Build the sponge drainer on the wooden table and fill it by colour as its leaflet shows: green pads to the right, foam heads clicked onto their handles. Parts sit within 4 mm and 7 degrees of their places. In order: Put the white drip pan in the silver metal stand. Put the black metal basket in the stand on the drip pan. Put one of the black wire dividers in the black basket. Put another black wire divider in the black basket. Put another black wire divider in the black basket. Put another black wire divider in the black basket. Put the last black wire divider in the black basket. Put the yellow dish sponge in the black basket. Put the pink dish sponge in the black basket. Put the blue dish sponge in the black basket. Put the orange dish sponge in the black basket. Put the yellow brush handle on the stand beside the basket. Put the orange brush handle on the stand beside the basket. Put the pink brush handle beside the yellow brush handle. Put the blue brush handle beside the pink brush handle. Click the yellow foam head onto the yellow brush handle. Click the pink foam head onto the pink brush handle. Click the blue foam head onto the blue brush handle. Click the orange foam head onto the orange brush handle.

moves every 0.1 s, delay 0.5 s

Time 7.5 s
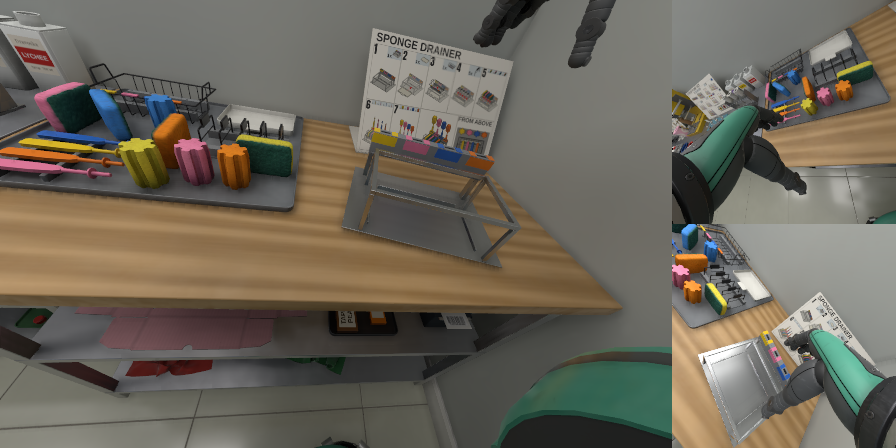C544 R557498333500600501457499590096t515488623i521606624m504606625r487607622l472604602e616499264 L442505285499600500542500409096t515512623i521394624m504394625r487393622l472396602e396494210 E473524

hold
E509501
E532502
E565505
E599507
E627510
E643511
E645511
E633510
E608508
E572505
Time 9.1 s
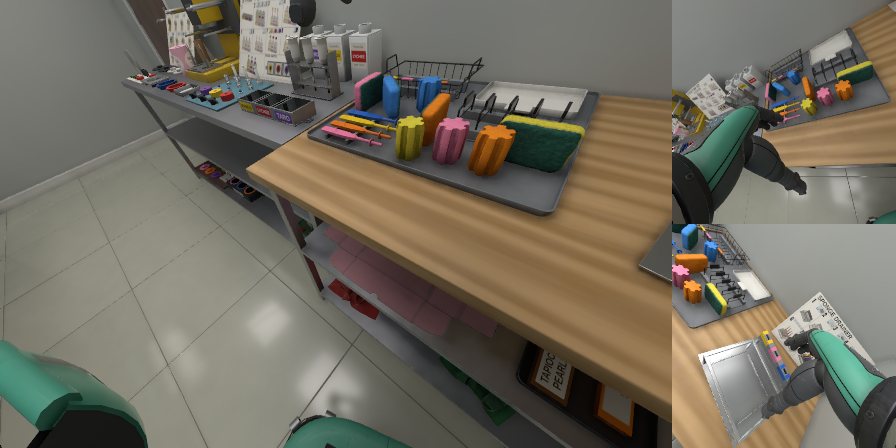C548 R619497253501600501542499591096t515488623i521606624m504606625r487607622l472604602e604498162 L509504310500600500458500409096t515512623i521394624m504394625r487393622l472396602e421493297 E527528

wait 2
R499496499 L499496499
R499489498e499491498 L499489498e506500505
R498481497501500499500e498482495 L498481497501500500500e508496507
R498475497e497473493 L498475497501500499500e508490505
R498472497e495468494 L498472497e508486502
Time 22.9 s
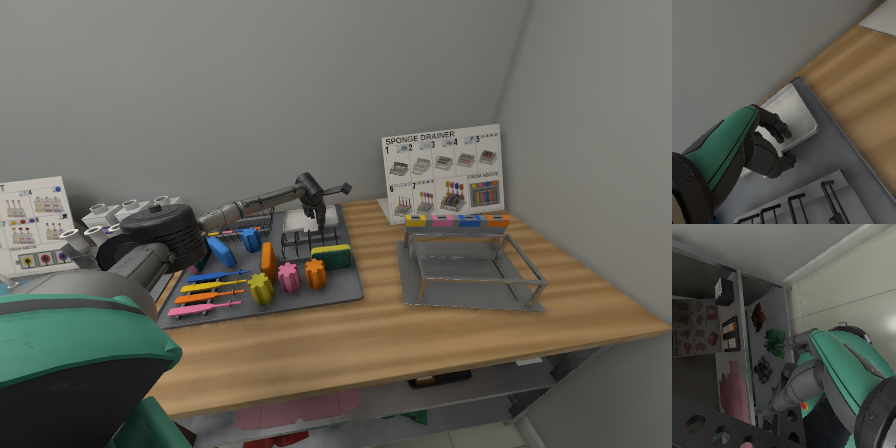C536 R549676200458509590568569525096t515488623i521606624m504606625r487607622l472604602e522579140 L479616412500600500511500401024t515473624i523434625m506434625r490460566l478461560e428552322 E532528

hold
Lt500495500i500506500m500505500
Lt500494500i500506500m500506500
Lt500494500i500506500m500506500
Lt500495500i500507500m500506500
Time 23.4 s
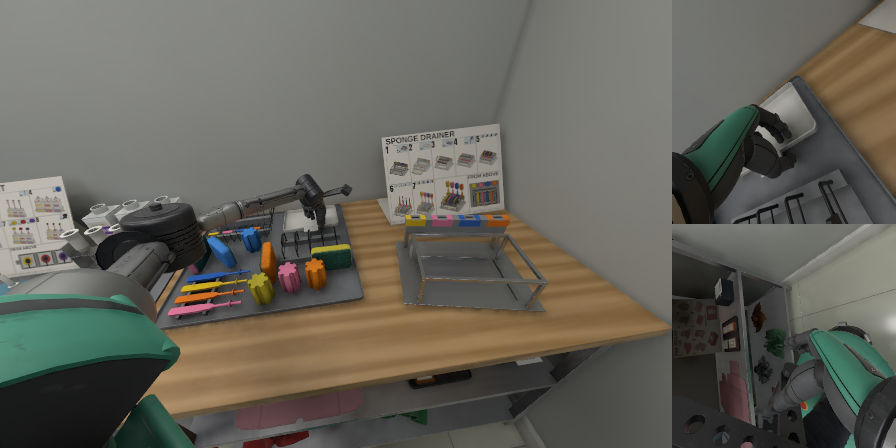C536 R549676200458509590568569525096t515488623i521606624m504606625r487607622l472604602e522579140 L479616412500600500511500401023t515472624i524434626m506434625r490460566l478461560e428552322 E532528

Lt500494499i500507499m500506499
Lt500494499i500506499m500506499
L500499497t500497500
L500495493t501484494i498508497m500507496r500500498l500500498
L500491490t504468483i495516492m499514491r500500497l501500497
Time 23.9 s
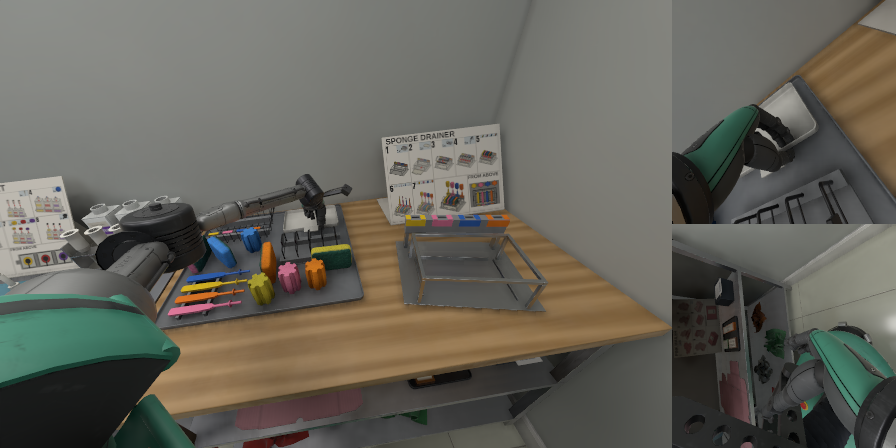C536 R549676200458509590568569525096t515488623i521606624m504606625r487607622l472604602e522579140 L479616412500600500511500401005t515464625i524443626m506443626r490460566l478461560e428552322 E532528

L500487488t507457473i494521489m498519487r500500497
L500482490t507460474i496522488m499520487r500500497l501499497
L500475494t508461475i498524487r500500497
L500473498t506462476r500500497l501500498
L500475500i494523488r500500497l500500498
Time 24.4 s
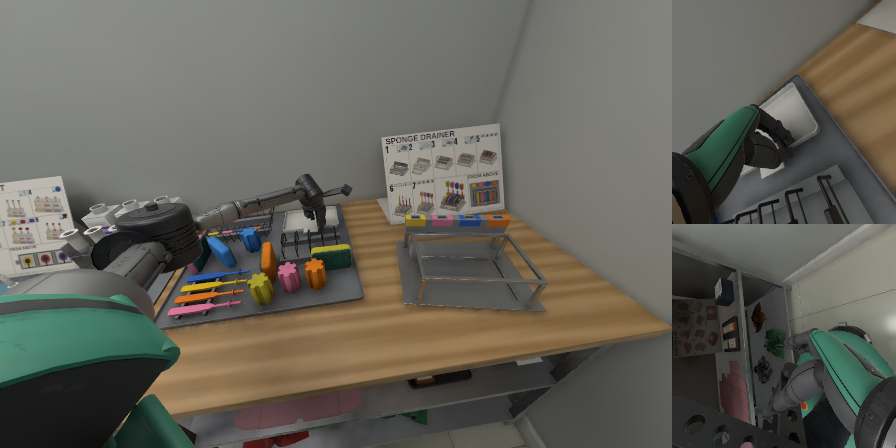C536 R549676200458509590568569525096t515488623i521606624m504606625r487607622l472604602e522579140 L479614409500600500511500401000t515460624i522448625m505447625r490460565l478461558e426552321 E532528

L500482500
L500491500m498521486r500499497l500500498
L500497500
Lr500499498l500499498
hold
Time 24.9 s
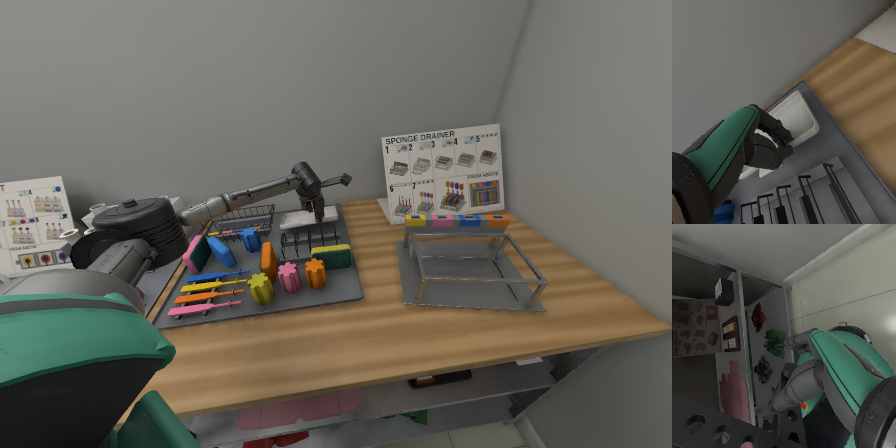C536 R549676200458509590568569525096t515488623i521606624m504606625r487607622l472604602e522579140 L479604407500600500511500401000t516458623i524447626m506447625r490460560l479460555e422548320 E532528

L500497500
L500487500r499499499l500499499
L500473500
L500456500501501500500
L500444499e499482501
L500435499e502479502
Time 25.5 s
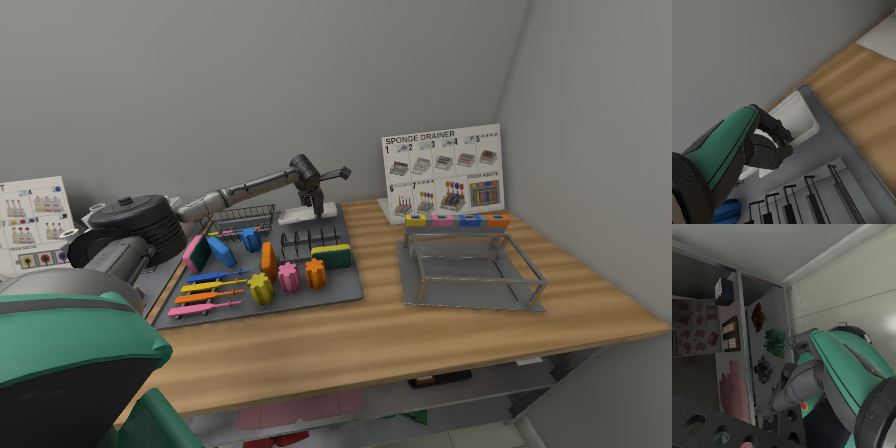C536 R549676200458509590568569525096t515488623i521606624m504606625r487607622l472604602e522579140 L479601407500600500511500401000t516458623i524447626m506447625r490459557l478459552e422548320 E532528

L500432499e506480503
L500431500501501500500e509481504
L500431500e511478504
L500430499
L502432496501501501500
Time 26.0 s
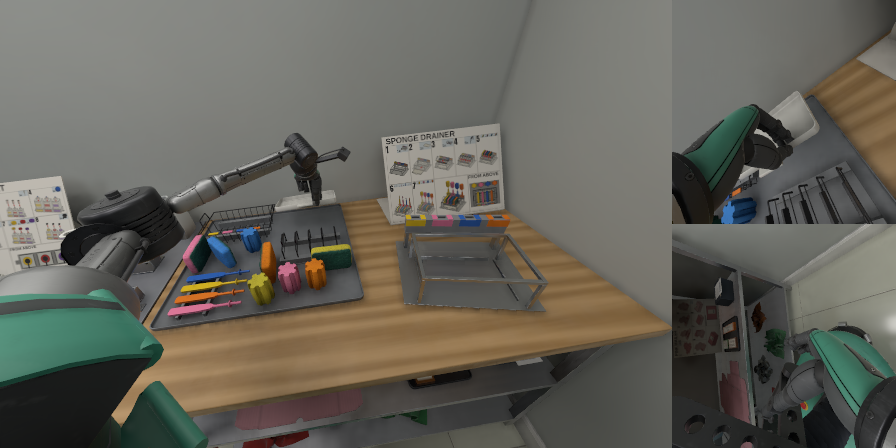C536 R549676200458509590568569525096t515488623i521606624m504606625r487607622l472604602e522579140 L479582407500600501511501401000t516458623i524447626m506447625r490458556l478458551e422541320 E532528

L510435488
L519444477502502501500
L531462463502502501500e507486499
L538482453503502501500e501493499
L542499448503503501500
